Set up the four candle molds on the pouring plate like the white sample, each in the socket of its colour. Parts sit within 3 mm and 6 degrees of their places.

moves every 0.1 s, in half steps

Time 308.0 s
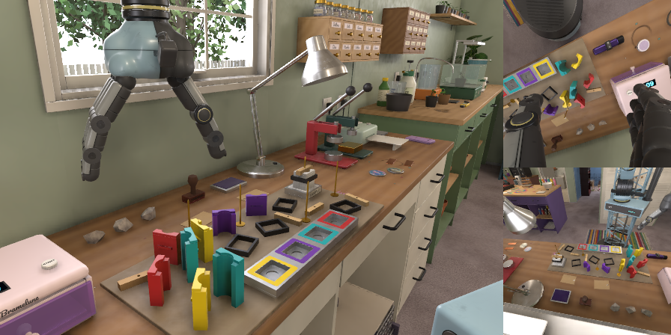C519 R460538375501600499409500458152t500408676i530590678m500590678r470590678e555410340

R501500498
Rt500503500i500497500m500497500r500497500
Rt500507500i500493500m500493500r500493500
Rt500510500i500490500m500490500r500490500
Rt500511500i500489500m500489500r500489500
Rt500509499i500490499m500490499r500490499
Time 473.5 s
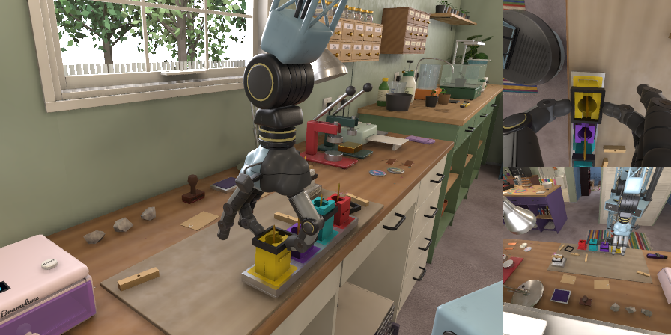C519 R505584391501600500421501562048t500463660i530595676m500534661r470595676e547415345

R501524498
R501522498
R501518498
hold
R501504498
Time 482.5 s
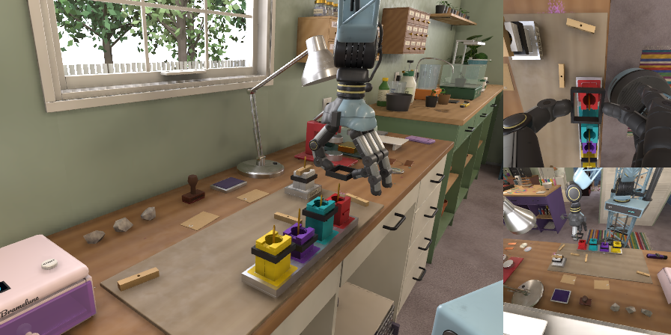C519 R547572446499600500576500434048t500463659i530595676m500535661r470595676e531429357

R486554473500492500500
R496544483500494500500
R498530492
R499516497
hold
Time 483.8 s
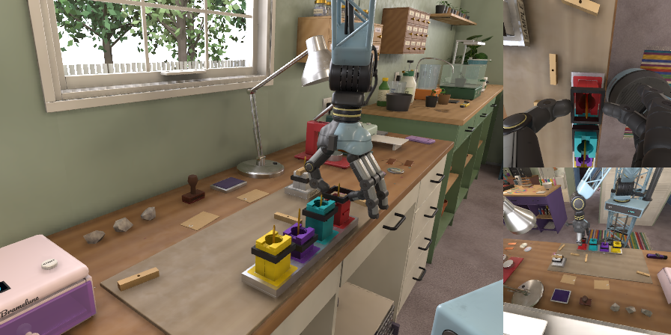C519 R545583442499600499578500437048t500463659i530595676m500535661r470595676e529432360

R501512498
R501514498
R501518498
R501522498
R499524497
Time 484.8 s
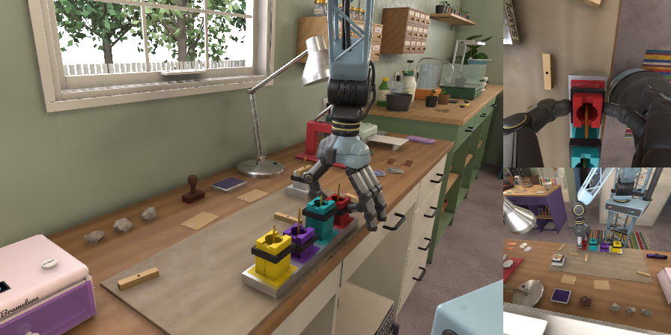C519 R545590442499600499578500437048t500463659i530595676m500535661r470595676e528436365

hold
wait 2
Rt500503499m500496499
Rt500501500m500499500
Rt500499501m500500501
Rm500501502
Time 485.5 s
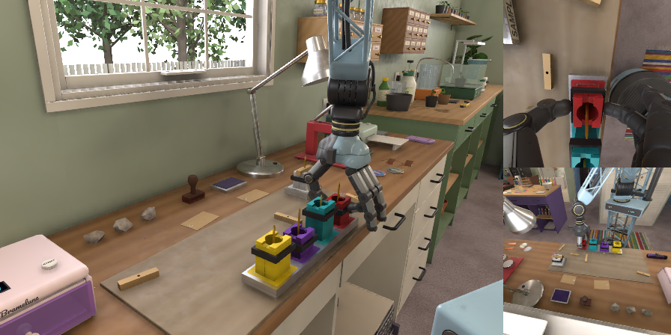C519 R545590442499600499578500437050t500462660i530595676m500536661r470595676e528436365

R501502498m500501503
Rt500499502i500502499m500501503r500502499
Rt500498503m500501504
hold
Ri500506497m500500501r500506497
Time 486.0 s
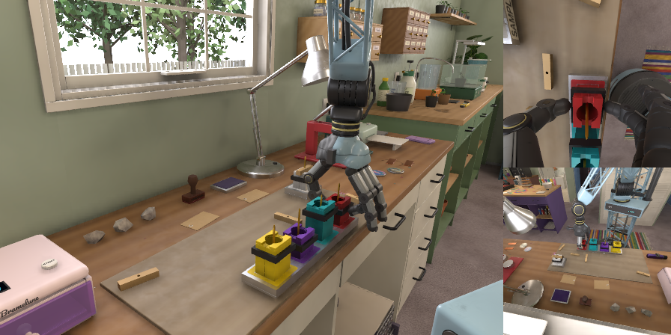C519 R545591442499600499578500437054t500460663i530596675m500538666r470597675e528436365

Ri500517491r500514492
R501500498i500520489r500517490
Rt500499500i500515490m500501499r500515490
R501492498i500513490m500501500r500512492
R501482498i500509493r500509494
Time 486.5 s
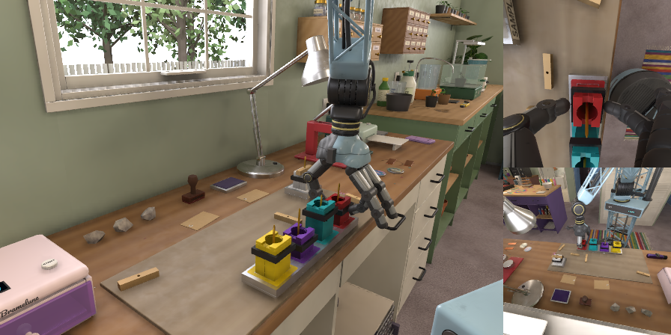C519 R545590442499600499578500437056t500459664i530619661m500538666r470617662e528436364

R501468498i500507494r500507495
R501454498i500503497r500505496
R505448503500494500500t500504495i500501499m500497495
R510452514500484500500t500507494i500503497m500493494
R524470534499466497500t500510495m500490495
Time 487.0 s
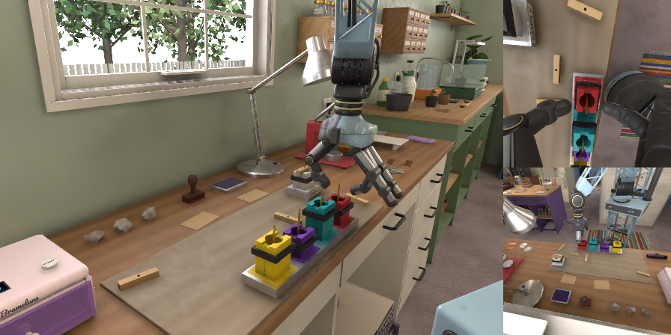C519 R547578444499600499582500443047t500464660i530621660m500534661r470624658e531430360

R538492557499442497500t500509498m500489498r500501499
R547518572498426496500t500507499m500490499
R553538578498420496500m500494500
R551552577500420496500t500503501m500495500e530552592
R551556577502420497500t500505501m500496500e534554589
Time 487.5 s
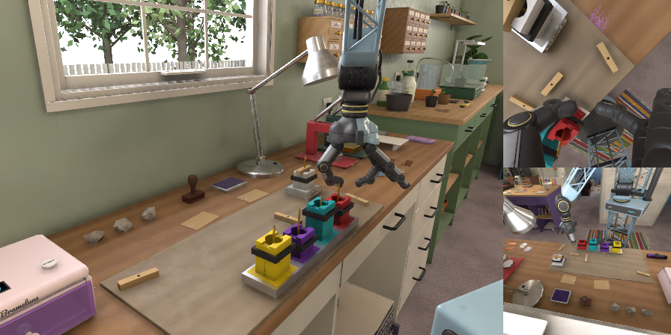C519 R558585462503600498600497505027t500472658i530621661m500523660r470625657e539436376

R551552577502420497500t500504500
R551548577502420497500t500504500
R544542565504432498500t500499500
R532534546503452499500t500501499i500503497m500496499r500498502
R517524525503474499500t500501500i500504496m500499500r500500501
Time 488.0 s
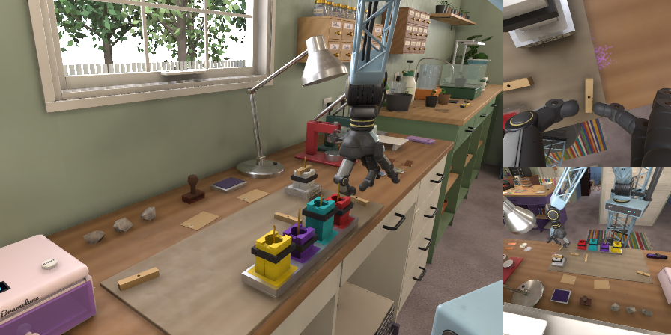C519 R568596478505600501582495557021t500475658i530620661m500519660r470624657e551445393

R506514509t500501499
R500508500502498501500t500503500i500503497m500502500
Rt500502500
Ri500503497m500501500r500502498
Ri500506495r500502498
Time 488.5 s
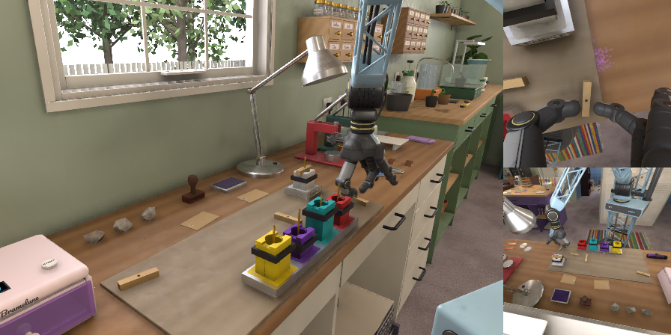C519 R569597479505600502580495559020t500477658i530618663m500520660r470623659e552446394

hold
hold
R503506499
R502512501r500503497
R502520501
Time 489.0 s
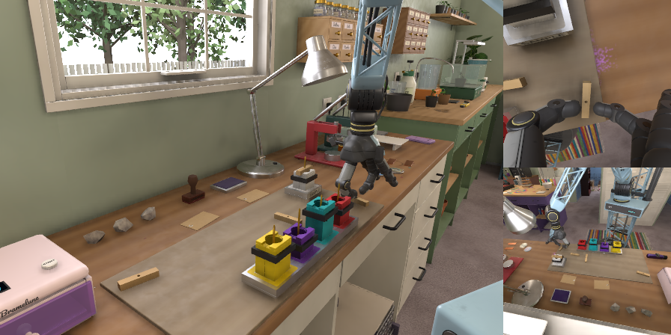C519 R569599479505600502581495559019t500477658i530624657m500520660r470623659e552447395

R500524500502502501500
R501522498
R502518497t500502500m500499500r500502498
R499512497t500505500m500495500
R499508497
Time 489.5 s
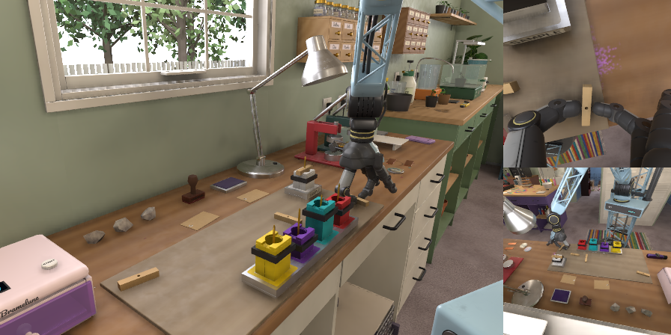C519 R569603479504600502581495558015t500480658i530624657m500518660r470622660e552450397

Rt500504500m500495500
R503504499t500504500m500495500
Rt500500499m500498499
Rt500501498i500497502m500496497r500500499
Rt500503498i500493506m500493496r500496504
R501504498i500492507r500493506
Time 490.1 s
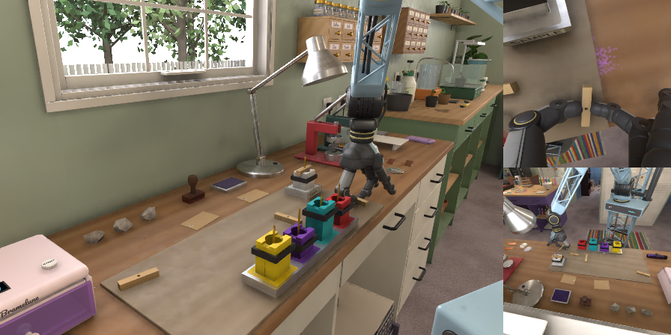C519 R569603479504600502581495558010t500481657i530620661m500514659r470618663e552450397

Rt500505499i500492506r500493506
R501496498i500492506r500493505
R503484499i500492506r500494504
R499466494500504500500i500492505
R492448483500514500500t500504498i500492505m500493497
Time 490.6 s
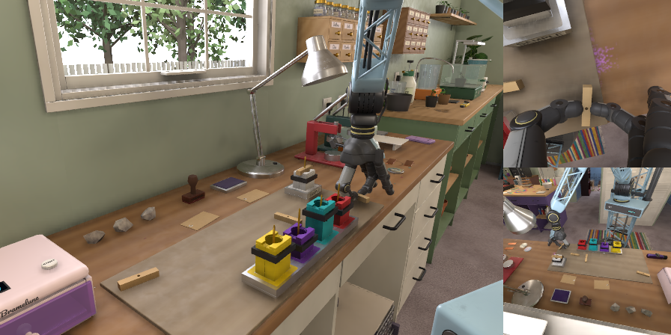C519 R569599479504600502582495557009t500482657i530608670m500514659r470605672e552448396

R477432462500534500500i500496502r500502498
R464424440500558500500i500495503
R452420425499574502500
R449418419499580502500i500495503r500505497
R450424417500580500500
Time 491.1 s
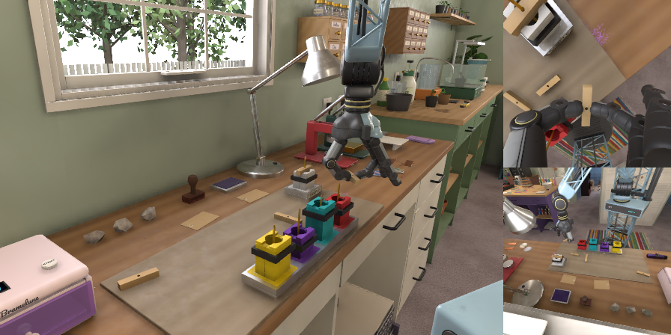C519 R559579463504600500600496506009t500482657i530601674m500514660r470604673e542435377

R450434417498580499500
R448452418497580501500
R449472419499580502500e442496431
R457492429500570500500
R469506448498550499500
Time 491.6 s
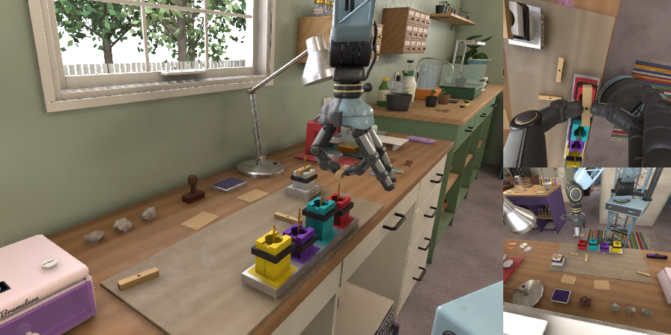C519 R547571444504600498583496444009t500482657i530600674m500514660r470608671e530429356

R485512472497526501500
R497512489497510501500
R499508497
hold
hold
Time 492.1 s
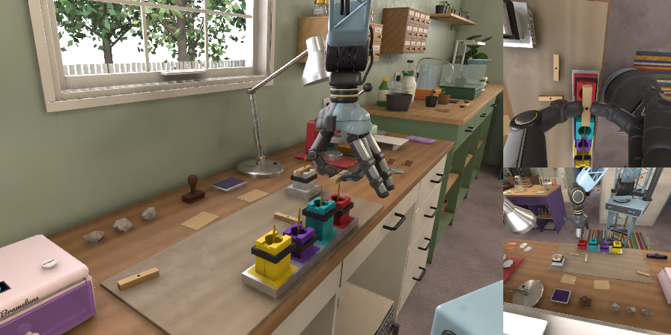C519 R546573442503600496578495438009t500482657i530600674m500514660r470608671e527430355

hold
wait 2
R500504496
R499506494499500497500
R500510496
R499510497
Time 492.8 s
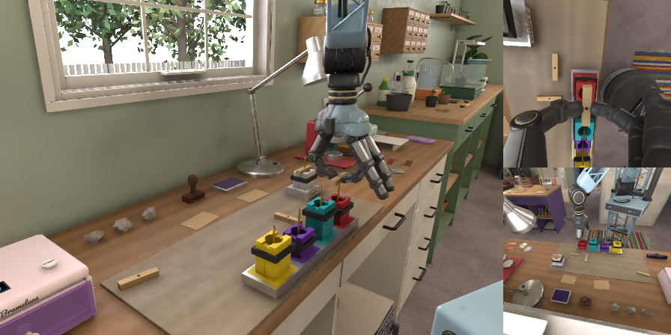C519 R545574442505600496578494438009t500482657i530600674m500514660r470608671e526431355

R501512498
R501510498
R501508498
R503506499
hold
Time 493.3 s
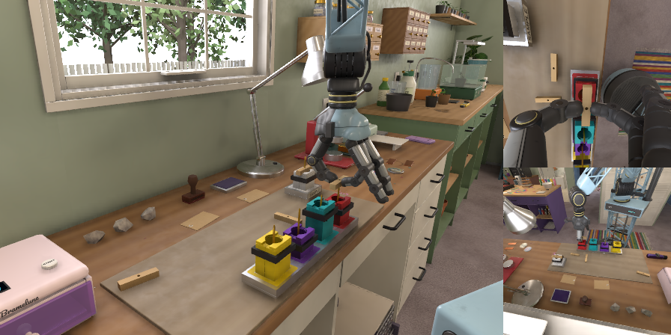C519 R545576442505600496578494438009t500482657i530600674m500514660r470608671e526432356

R501502498
hold
hold
hold
R501510498
R501520498499500502500
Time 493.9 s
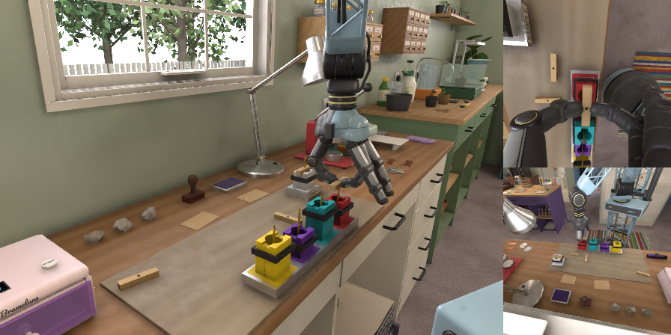C519 R545577442505600496578494438009t500482657i530600674m500514660r470608671e526432356

R501526498
R501524498
R502522497
R501522498
R501518498
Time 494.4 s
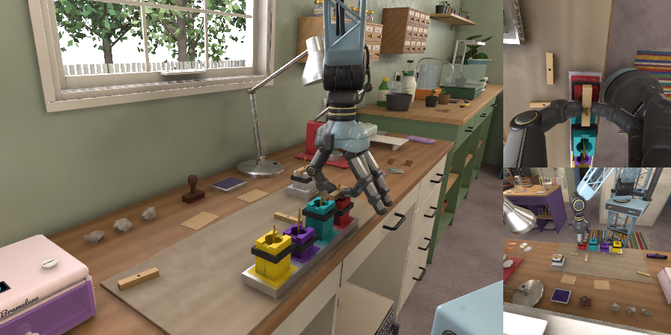C519 R545583442504600495578494438009t500482657i530600674m500514660r470608671e525435360

R501512498
R501508498
hold
hold
Rt500503499m500495497
Rt500501500m500498499
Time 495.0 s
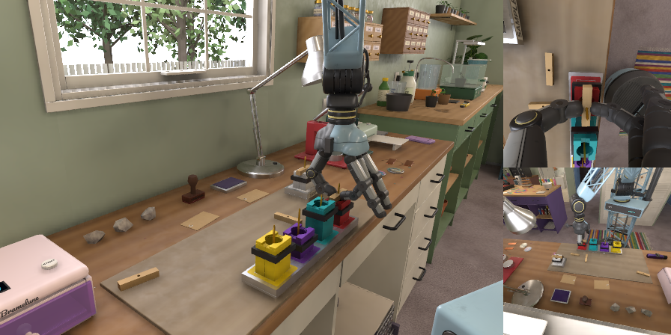C519 R545584442504600495578494438009t500482657i530600674m500514660r470608671e525436360

Rt500499500m500501500
hold
Rt500499500
Rt500498500m500501500
Rt500497500m500502500
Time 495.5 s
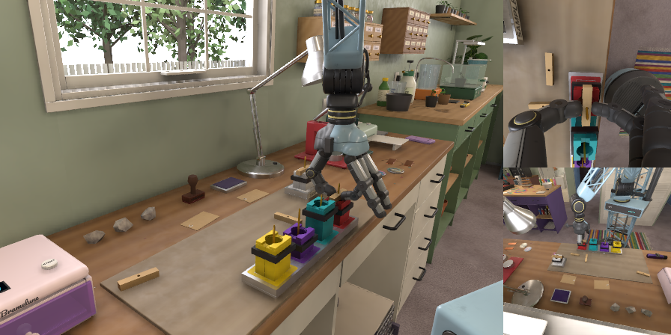C519 R545584442504600495578494438013t500480657i530600674m500516660r470608671e525436360

hold
Rt500497500
hold
hold
R501500498
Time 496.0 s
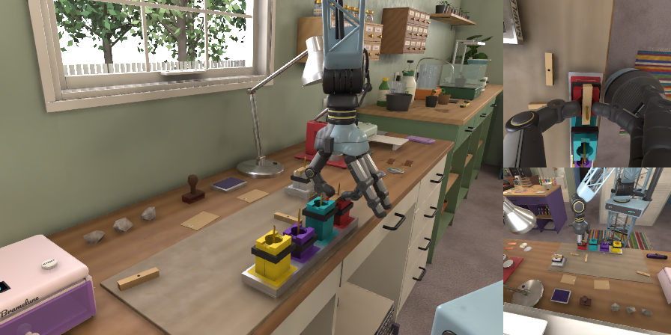C519 R545584442504600495578494438017t500477657i530600674m500518660r470608671e525436360

R501496498
R501494498t500500501
R501492498t500501501i500512493m500501500r500508494
Rt500502501i500514491r500507495
R501498498i500513491r500513490
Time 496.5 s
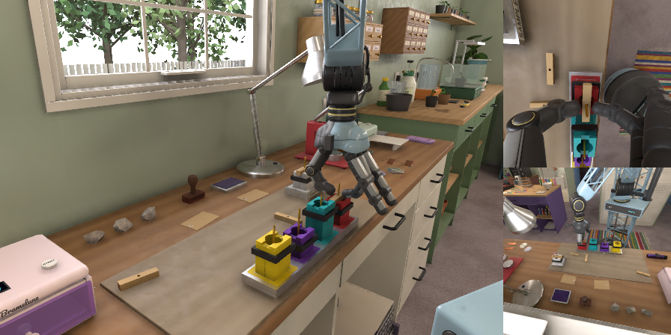C519 R545583442504600495578494438017t500478658i530611668m500519660r470612668e525435360

Rt500501500i500506495
Ri500514489r500506495
Ri500515488r500505495
R501492498t500497500m500504500r500505496
R501480498t500493500i500505496m500507500
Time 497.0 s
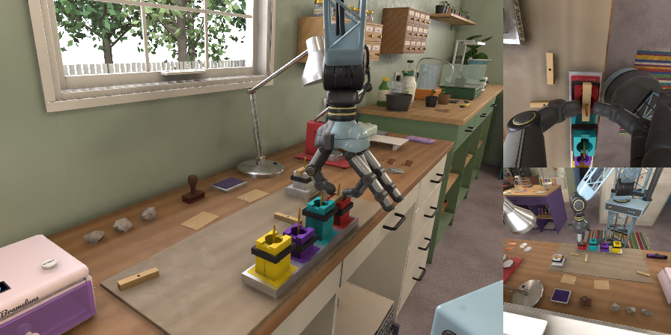C519 R545582442504600495578494438019t500478658i530623658m500520660r470623658e525435359

R500462500500494500500t500490501i500502498m500510500
R497450505500486500500t500488501m500511500
R493446515502468501500t500488503m500512503
R489454526502446501500t500487508m500512508
R488474535501430503500t500488512m500508510
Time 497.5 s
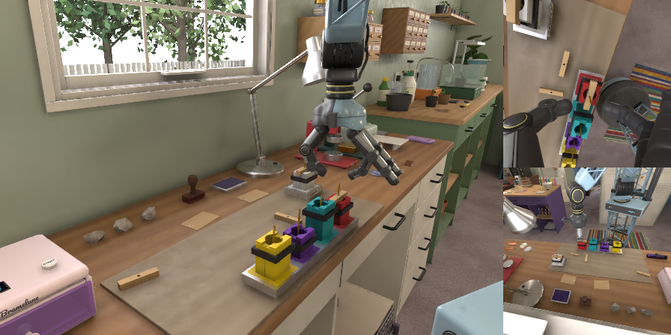C519 R544570446504600497592495462053t500462663i530624657m500537666r470625657e530429356

R486498538501424503500t500487515m500510514
R487522536501424503500t500489511m500507509
R485538535501424503500m500508507
R487550536501424503500t500495502
R487556536501426503500t500499500
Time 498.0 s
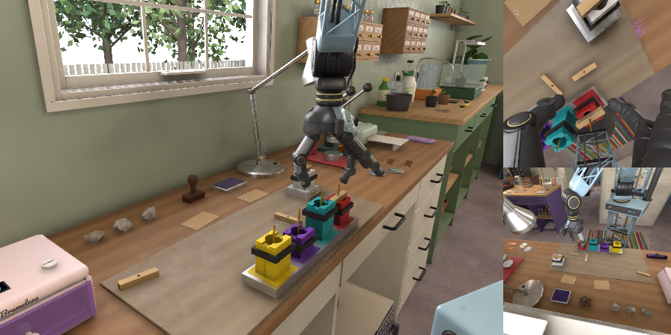C519 R540578455503600499596497528079t500447677i530624657m500549678r470625657e537431366

R487558536500426504500e511542568
R485558535498424503500e511544568
R487550532499434502500
R492542521501454503500
R496530510501476503500
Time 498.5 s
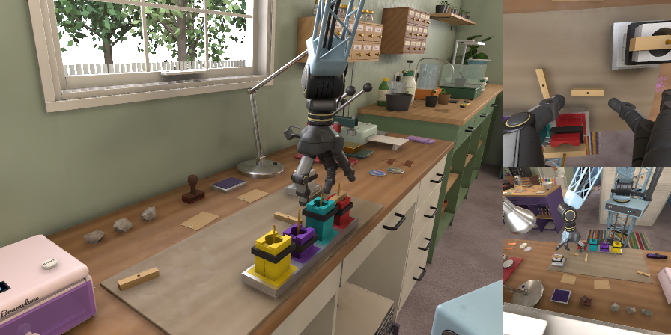C519 R536590463501600499568500573078t500448676i530624657m500549678r470625657e540438379

R501520503
hold
hold
hold
R501502498
hold
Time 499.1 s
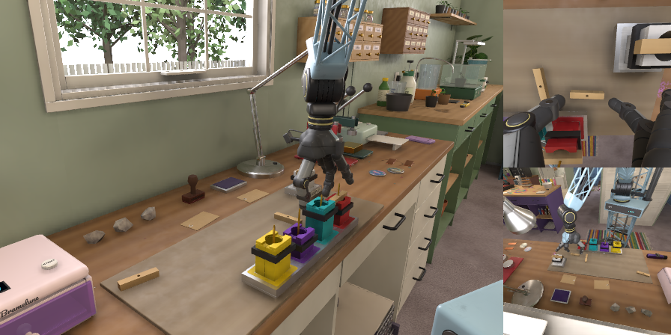C519 R536592463501600499567500574078t500448676i530624657m500549678r470625657e541440381

hold
hold
R501506498500498500500
R501512498499498502500
R501520498
R501524498
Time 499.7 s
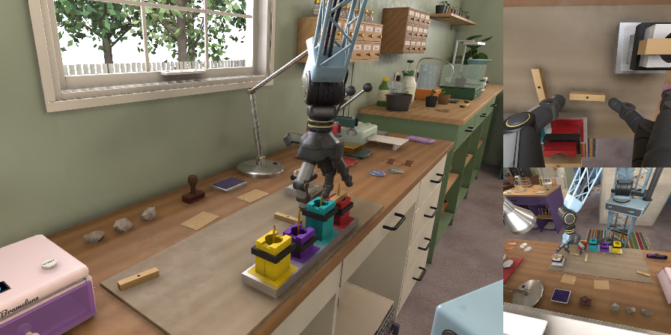C519 R536594464500600498567501575078t500448676i530624657m500549678r470625657e541441383

R501522498
R503516499
R503510499
R501508498t500501500m500498500
R499506497t500504498m500495497
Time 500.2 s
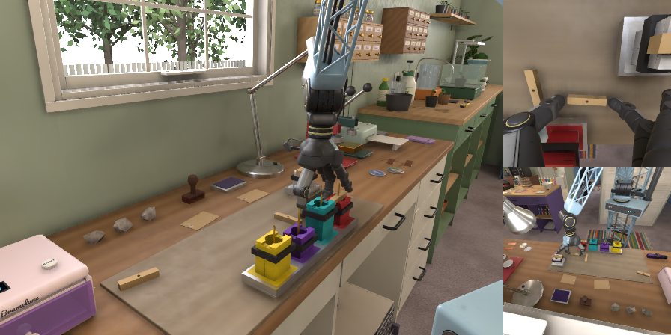C519 R537598464500600498567501574078t500448676i530624657m500549678r470625657e541443384

R501506498m500495496
R501506498t500505496m500495494
R501506498t500502499m500499500
Rt500504500i500497502m500495501r500497502
Rt500505502i500493506m500492502r500493506
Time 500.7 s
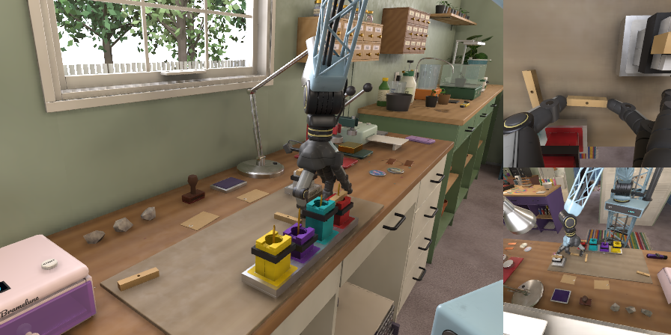C519 R537599464500600498567501574070t500452673i530624658m500545675r470624658e541443385

Rt500505501i500493506r500493506
Rt500506499i500492506m500491498r500492506
Ri500492506r500492506
R501498498i500492506r500492506
R501486498i500492505m500492498r500492505
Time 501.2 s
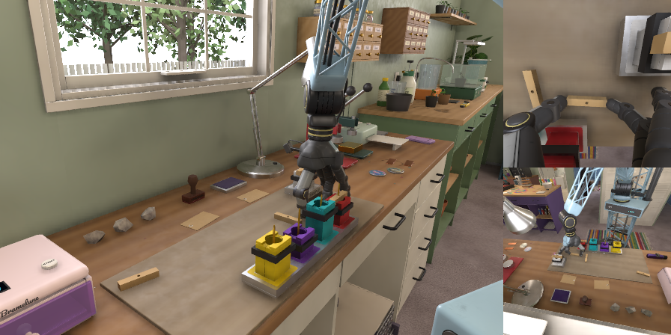C519 R537599464500600498567501574068t500453674i530613666m500544675r470614666e541443385

R500468493i500492505r500492505
R497450482i500493504r500493504
R496436462500498500500i500493504r500493504
R496430439499496502500
R492426422i500495502r500495502
